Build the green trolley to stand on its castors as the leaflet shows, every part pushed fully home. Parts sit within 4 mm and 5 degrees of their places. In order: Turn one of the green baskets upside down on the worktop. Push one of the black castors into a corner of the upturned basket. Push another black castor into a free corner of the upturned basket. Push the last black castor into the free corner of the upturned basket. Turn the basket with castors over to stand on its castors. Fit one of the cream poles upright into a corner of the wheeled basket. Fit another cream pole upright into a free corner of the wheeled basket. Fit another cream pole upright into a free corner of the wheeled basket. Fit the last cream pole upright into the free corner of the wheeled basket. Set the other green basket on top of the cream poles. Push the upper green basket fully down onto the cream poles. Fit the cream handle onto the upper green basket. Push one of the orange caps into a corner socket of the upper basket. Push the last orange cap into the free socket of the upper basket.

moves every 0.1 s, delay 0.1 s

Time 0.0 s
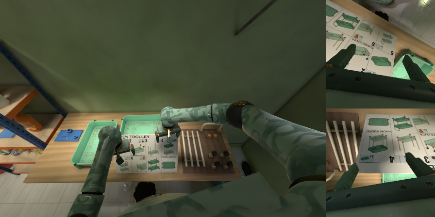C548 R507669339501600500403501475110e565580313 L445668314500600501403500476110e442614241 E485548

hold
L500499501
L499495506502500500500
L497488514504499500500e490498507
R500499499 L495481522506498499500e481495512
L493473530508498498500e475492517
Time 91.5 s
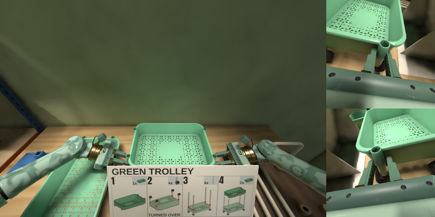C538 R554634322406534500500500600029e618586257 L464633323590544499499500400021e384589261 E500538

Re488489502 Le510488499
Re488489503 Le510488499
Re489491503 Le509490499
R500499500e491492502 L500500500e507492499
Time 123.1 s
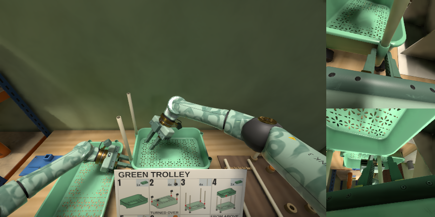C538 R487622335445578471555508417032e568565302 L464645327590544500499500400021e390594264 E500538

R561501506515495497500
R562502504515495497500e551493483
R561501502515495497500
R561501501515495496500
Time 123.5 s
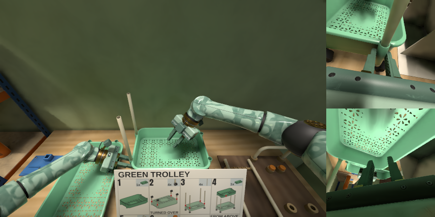C538 R516622338450586488562526426032e597562293 L464645327590544500499500400021e390594264 E500538

R561501498515494495500
R560501495515494495500
R560502491514495495500
R561504488515495495500
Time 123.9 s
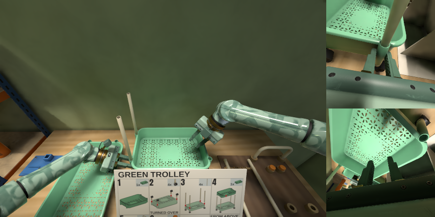C538 R543622336456590504570537438032e616561278 L464645327590544500499500400021e390594264 E500538

R560507484515494494500e536491455
R560510481515494492500
R560512478515494491500
R560515476515494491500
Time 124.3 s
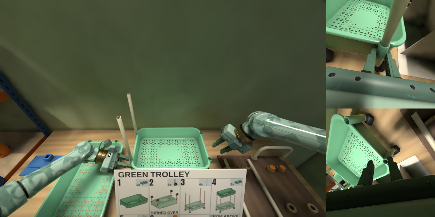C538 R569626329465591522578541454032e630557258 L464645327590544500499500400021e390594264 E500538

R560516475516494491500
R558516475516493490500
R556519477517493487500
R551522481518493485500
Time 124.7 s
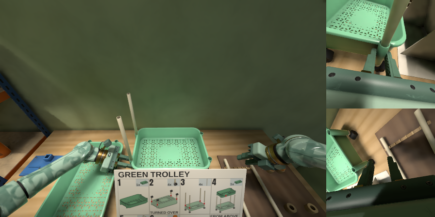C538 R591632319473589538587539469032e636552241 L464645327590544500500500400021e390594264 E500538

R537522486516494486500
R523519492513495488500
R516518496512496489500
R514518497511496488500
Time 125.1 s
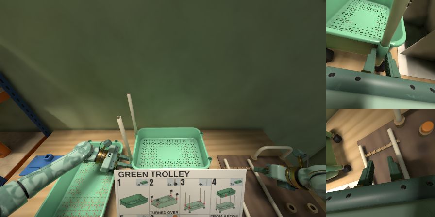C538 R607641313486582556596526485032e637549232 L464645327590544500499500400021e390594264 E500538

R513519498512496487500
R512519499512496487500
R509516500511496489500
R507513501510496490500
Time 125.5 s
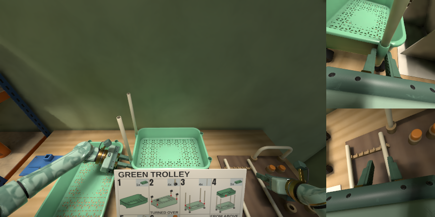C538 R613649312497573568599510494032e637553234 L464645327590544500499500400021e390594264 E500538

R504507500507498494500
R501502500
R501499500500500499500
hold
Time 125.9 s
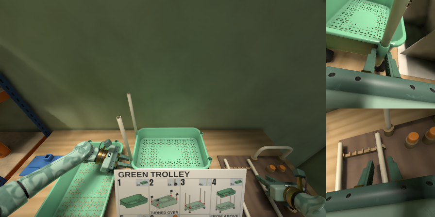C538 R615653312501566575600501498032e636557235 L464645327590544500499500400021e390594264 E500538

hold
R500509510
R500518520
R499519522e493518519
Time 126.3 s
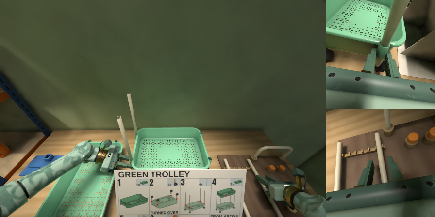C538 R616654314501567574600500498032e636559237 L464645327590544500499500400021e390594264 E500538

R500514517
R500507509
hold
hold
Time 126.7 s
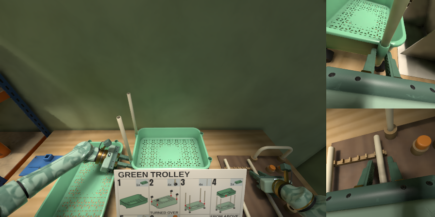C538 R615660321501567574600500499032e633565243 L464645327590544500499500400021e390594264 E500538

R500500500
R500500500
R500500500500500500468
hold
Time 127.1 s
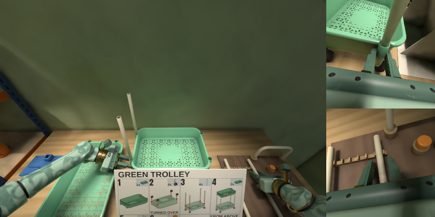C538 R615660321501567574600500498032e633565243 L464645327590544500499500400021e390594264 E500538

hold
hold
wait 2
R500485499499501503500
R499468499498503506500
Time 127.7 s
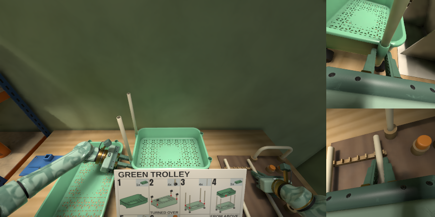C538 R615660321501567574600501498014e633565243 L464645327590544500499500400021e390594264 E500538

R499456500497504509500
R498451502497505511500
R493453505496507514500
R489459508494509516500
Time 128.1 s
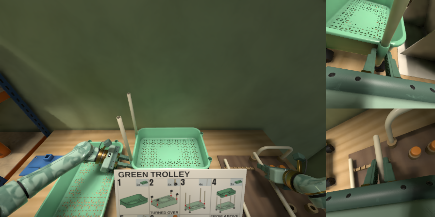C538 R614639322496571571598517489014e637551234 L464645327590544500499500400021e390594264 E500538

R485466511492510518500
R481471513490511520500
R478473514489513522500
R475473515488515524500
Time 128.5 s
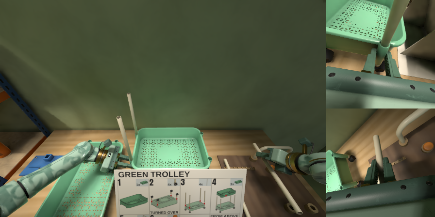C538 R608627326487576564588538472014e637548233 L464645327590544500499500400021e390594264 E500538

R473472517487515525500
R471472518486515526500
R471475520485516525500
R470481522483517523500
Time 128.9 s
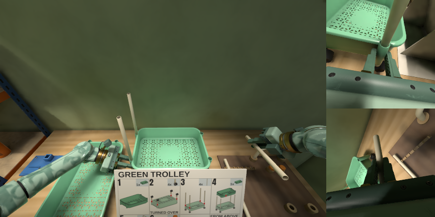C538 R596616334472580553560558445014e637549239 L464645327590544500499500400021e390594264 E500538

R469487525482517521500
R468492528481517520500
R467496528480517519500e482505544
R467498529479517518500
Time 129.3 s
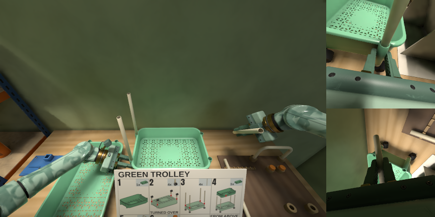C538 R583611345458581540524553419014e632553254 L464645327590544500499500400021e390594264 E500538

R467498529479517517500
R467499529479516517500
R467501527480515516500
R466506521482514513500
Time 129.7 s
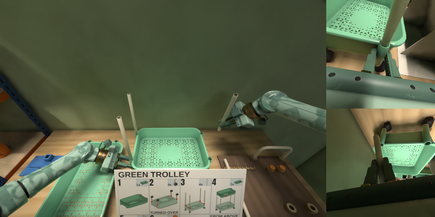C538 R567611359443578525488522403014e618556277 L464645327590544499499500400021e390594264 E500538

R467510515485511510500
R471511509488508507500
R478510505492506505500
R489505502
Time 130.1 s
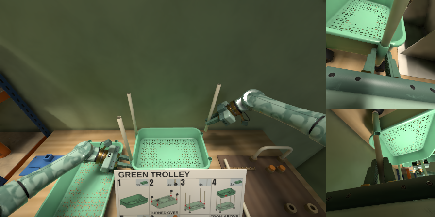C538 R556615364437576518475503403014e610559285 L464645327590544499499500400021e390594264 E500538

R497501500
R500499499500500500500
hold
hold
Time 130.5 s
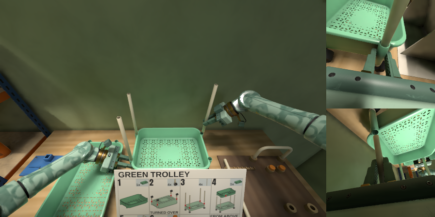C538 R554616364437575518473501404014e608560286 L464645327590544500499500400021e390594264 E500538

R498505501
R497510501
R497511501
R499508501
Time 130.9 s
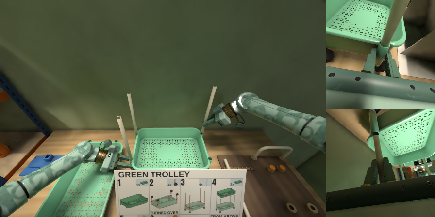C538 R553619365436575518473501404014e607562287 L464645327590544500499500400021e390594264 E500538

R500506500e499500501
R500506499
hold
R500501500
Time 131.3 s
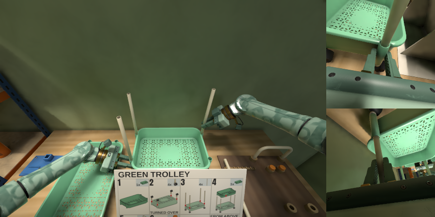C538 R553621365436575518473501404014e606562287 L464645327590544499499500400021e390594264 E500538

hold
hold
R500507500
R500513500
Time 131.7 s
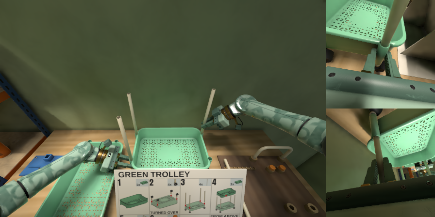C538 R553621365436575518473501404014e606562287 L464645327590544500499500400021e390594264 E500538

R500515499
R500515499
R499514499 L500500500500501500500
R499514499
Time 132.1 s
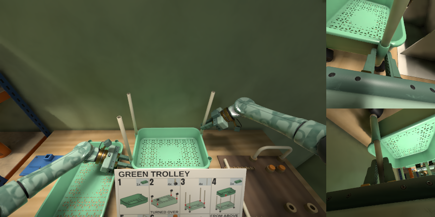C538 R553625366436574519473501404014e605565288 L464645327590544500500500400021e390594264 E500538

R498515499
R497516499
hold
hold
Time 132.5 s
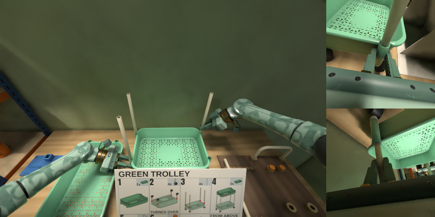C538 R552626366436574519473502404014e604566288 L464645327590544500500500400021e390594264 E500538

hold
hold
R501504498
R503499498499500499526
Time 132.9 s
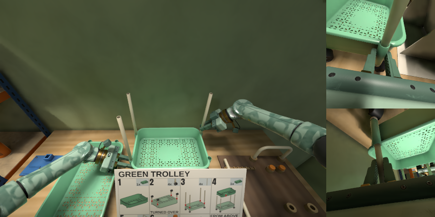C538 R552627366436574519473501404014e604566288 L464645327590544500500500400021e390594264 E500538

R503498498
hold
hold
R502499499
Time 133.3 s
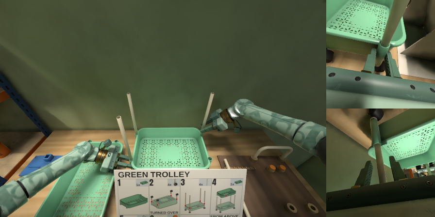C538 R553626365436575519473501404040e605565287 L464645327590544499499500400021e390594264 E500538

R513496497 L500500500
R526492493500499500492
R536489489501499499500e521490485
R540489485504498498500e526489480
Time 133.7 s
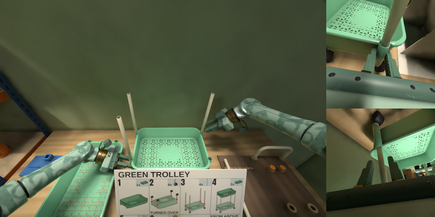C538 R560624363437575518473501404032e608564285 L464645327590544499499501400021e390594264 E500538

R537492481510494495500
R530496477516490491500
R522499472520486487500
R517500469522484485500
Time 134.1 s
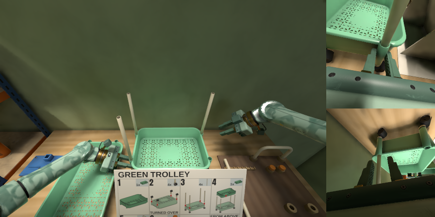C538 R575621354442578526485521403032e620560274 L464645327590544499499501400021e390594264 E500538

R513501466523483483500
R511502464523483481500
R509504463523482480500
R507508464522481479500
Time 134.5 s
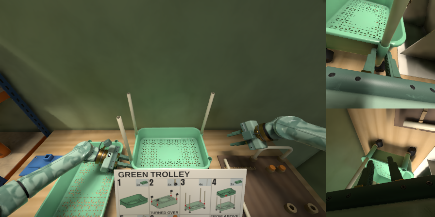C538 R581622339456580540518552416032e631557256 L464645327590544499499501400021e390594264 E500538

R506514466520481478500
R505518468518482477500
R504522469518482475500
R504524472517483474500
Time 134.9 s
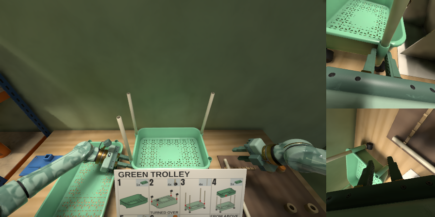C538 R583629325470579553558559444032e635554243 L464645327590544499499501400021e390594264 E500538

R503526476516483473500
R502527482515483473500
R500527489513484473500
R500527493511486473500
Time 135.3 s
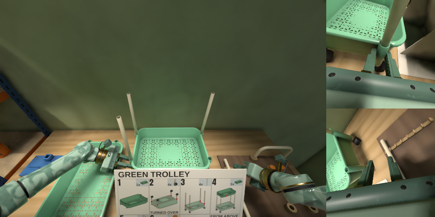C538 R584642315488574566591535477032e635559240 L464645327590544499499501400021e390594264 E500538

R500524495509488476500
R500521496508489480500e493518510
R500517497506492484500
R500512498505494488500
